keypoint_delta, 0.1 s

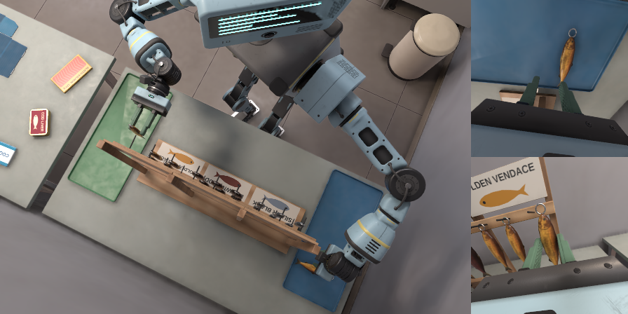R -299 1098 295, -42 0 -91, -91 1 42, 30. L 308 1357 -117, -12 99 2, -52 -4 -85, 40. Base. Camera 1447, 0 98 19, 100 0 0

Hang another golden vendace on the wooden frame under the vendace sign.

R499500500497500502505500498 L487516467522504494515500498 B500500500
